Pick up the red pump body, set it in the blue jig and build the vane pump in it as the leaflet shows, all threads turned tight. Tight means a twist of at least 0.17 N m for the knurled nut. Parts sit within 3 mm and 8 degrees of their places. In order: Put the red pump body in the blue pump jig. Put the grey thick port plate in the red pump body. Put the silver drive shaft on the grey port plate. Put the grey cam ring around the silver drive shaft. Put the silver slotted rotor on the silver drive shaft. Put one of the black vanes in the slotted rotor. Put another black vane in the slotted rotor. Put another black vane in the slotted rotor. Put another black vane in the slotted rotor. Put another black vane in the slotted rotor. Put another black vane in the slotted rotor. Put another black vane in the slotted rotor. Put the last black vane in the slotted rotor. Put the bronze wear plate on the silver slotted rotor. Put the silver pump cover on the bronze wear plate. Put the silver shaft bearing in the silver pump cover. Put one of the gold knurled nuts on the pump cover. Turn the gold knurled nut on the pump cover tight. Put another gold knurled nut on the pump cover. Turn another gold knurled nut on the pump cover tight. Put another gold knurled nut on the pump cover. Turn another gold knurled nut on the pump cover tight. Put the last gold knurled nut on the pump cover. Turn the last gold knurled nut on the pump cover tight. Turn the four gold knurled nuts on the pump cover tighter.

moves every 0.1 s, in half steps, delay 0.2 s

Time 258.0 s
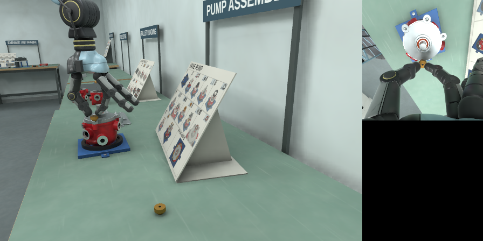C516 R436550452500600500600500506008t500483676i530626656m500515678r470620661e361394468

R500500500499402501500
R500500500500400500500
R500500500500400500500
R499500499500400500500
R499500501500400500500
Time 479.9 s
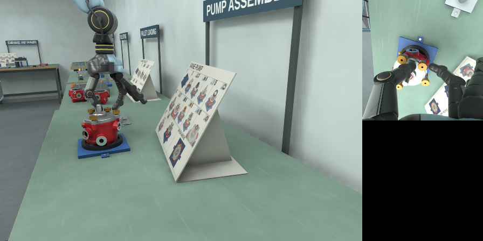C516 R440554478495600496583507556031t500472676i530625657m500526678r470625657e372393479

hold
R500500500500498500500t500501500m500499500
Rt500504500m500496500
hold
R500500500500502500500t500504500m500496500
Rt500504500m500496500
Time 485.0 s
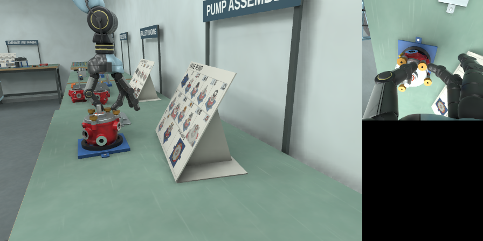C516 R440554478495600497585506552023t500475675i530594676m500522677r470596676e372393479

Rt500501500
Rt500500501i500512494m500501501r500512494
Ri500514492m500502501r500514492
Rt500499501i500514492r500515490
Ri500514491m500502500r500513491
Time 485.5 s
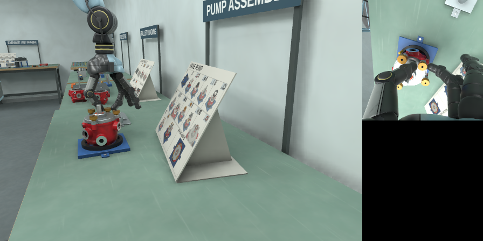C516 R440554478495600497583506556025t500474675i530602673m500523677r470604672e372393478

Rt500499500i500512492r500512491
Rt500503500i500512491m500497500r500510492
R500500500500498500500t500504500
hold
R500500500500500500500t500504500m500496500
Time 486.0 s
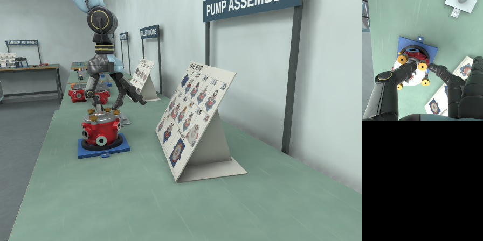C516 R439554478495600497583506556025t500475676i530622659m500523678r470622659e372393479

R500500500500502500500t500499500m500500501
Rt500509497i500499501m500487495r500497502
Rt500518493i500495504m500473488r500493506
Rt500526488i500491507m500462480r500493506
Ri500492507m500464481r500492506
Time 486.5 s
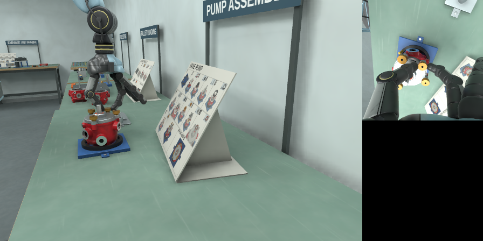C516 R440554478495600497583506556019t500477676i530624658m500520677r470623659e372393479

Rt500525488i500492506m500464481r500492506
Rt500525489i500492506r500492506
Ri500492505r500492505
Ri500492505r500492505
Ri500493504r500492505
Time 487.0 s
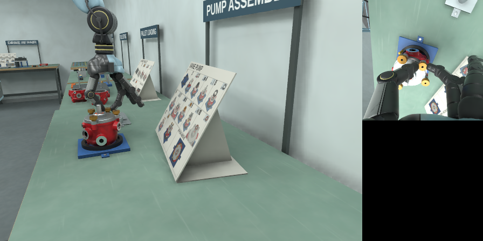C516 R439554478495600497583506556017t500479675i530611668m500519677r470611668e372393478

Ri500492504r500492505
R500498500500504500500
R500498500500524500500i500494503r500496502
R500498500500542500500i500494503
R500498500500536500500
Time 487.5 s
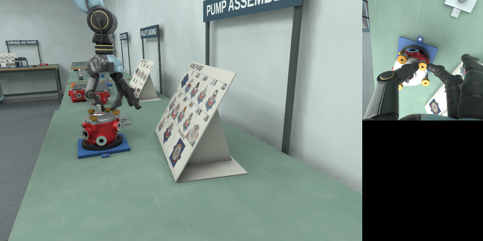C516 R439554478495600497584506554017t500479675i530600674m500519677r470600674e372393478

Rr500498500
hold
Ri500499500m500464481r500497501
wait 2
R498500504500524500500
R498500504500544500500
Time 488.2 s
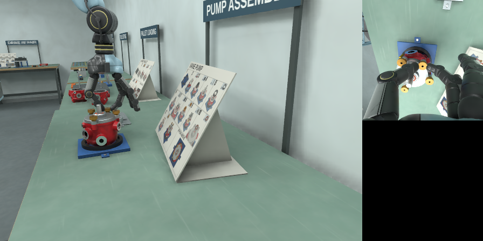C516 R440554478495600498593506537016t500479675i530594676m500519677r470596676e372393480

R500498503501536501500
hold
hold
hold
hold
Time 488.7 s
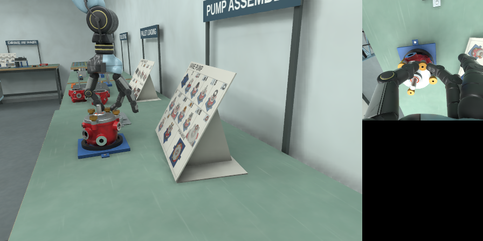C516 R439553478494600499598506517016t500479675i530595676m500519677r470595676e372394481

R500500500500524500500e496502514
R500500500500544500500
R501500501500536500500
R500500500500516500500
hold
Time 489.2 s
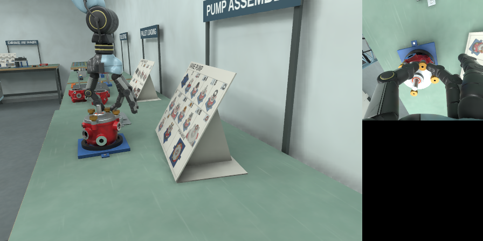C516 R439553478494600500600506503016t500479675i530595676m500519677r470595676e371394483

hold
hold
hold
R500502500500526500500
R500502500500544500500
R500500500500538500500
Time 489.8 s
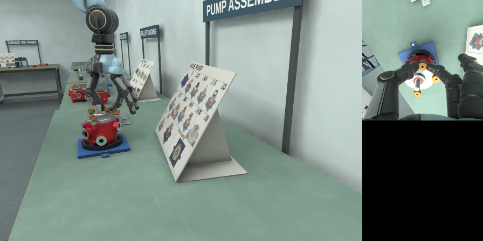C516 R439553478494600501600506497016t500479675i530595676m500519677r470595676e371394483

hold
R500502497
hold
hold
R499502496500524500500
R499502496500544500500
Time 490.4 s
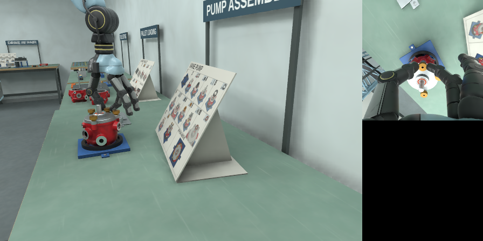C516 R439553478494600502597507476016t500479675i530595676m500519677r470595676e371394484

R499502496500538500500
hold
hold
hold
hold
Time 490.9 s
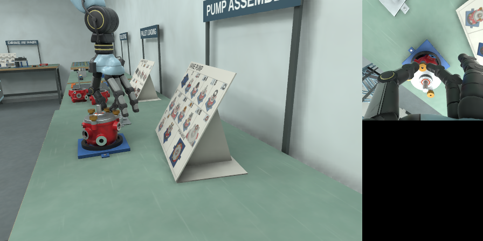C516 R440553479494600504590507457016t500480675i530595676m500519677r470595676e371394485

R497502494497496500500t500512495m500480492
R497502494497490500500t500501500m500499500
Rt500499500m500501500
R497504494500496500500
Rt500500499m500500499
Rt500500499
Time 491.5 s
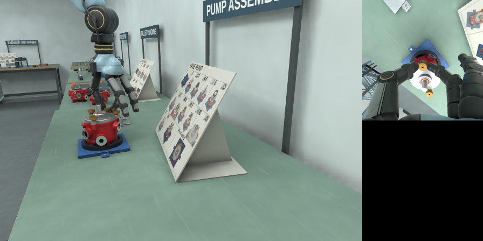C516 R439553478494600502592506460020t500478675i530595676m500521678r470595676e371394485

Rt500497500m500503500
R500500500t500497500m500504500
Rt500497500
R500490503t500499500
R500472500
R509462489500502500500i500510495r500510495
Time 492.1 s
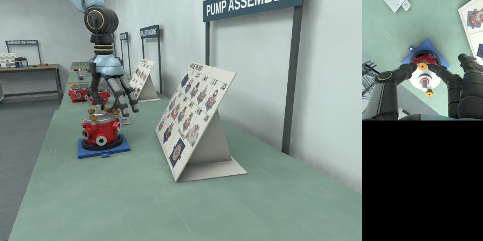C516 R439553478494600502592506461027t500474675i530595676m500524677r470595676e371394485

R527466473500508500500t500499501i500517491m500501501r500517491
R542484460500512500500t500498501i500517491r500517490
R551504452500512500500i500516489r500516489
R540520461500510500500i500514489r500514490
R522532480i500511491r500511492
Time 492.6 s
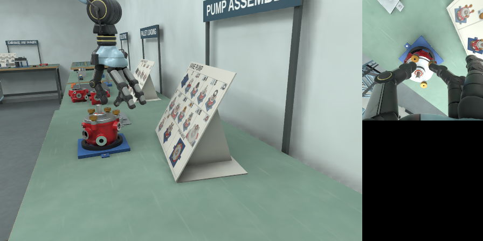C516 R445547472494600503589506456030t500473676i530611668m500526678r470611667e369393483

R506532495
R499522499i500504497r500502498
R499512499r500501499
Rr500503497
hold
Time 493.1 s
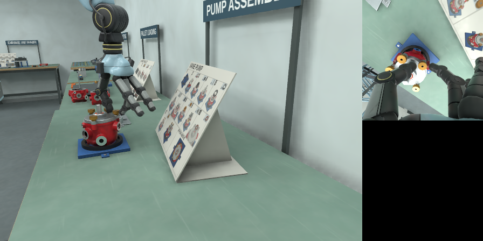C516 R449553468494600503588506453030t500472676i530624657m500526678r470622660e378397484

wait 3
Rt500503500m500497500r500502498
R500500500500498500500t500505500m500495500
hold
R500500500500502500500t500505500m500495500r500503497
Rt500505500m500495500
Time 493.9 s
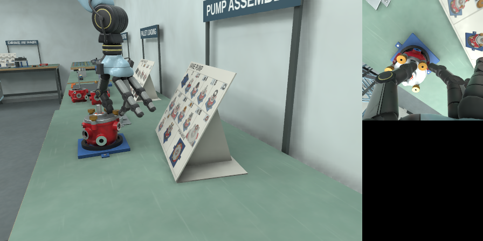C516 R449554468495600503588506453024t500475676i530625657m500523678r470621660e378398484

Rt500499500m500499500
Rt500509497i500497503m500486495r500502498
Rt500518492i500493506m500472487r500499501
Rt500526488m500462479r500495504
Ri500492506m500463480r500493506
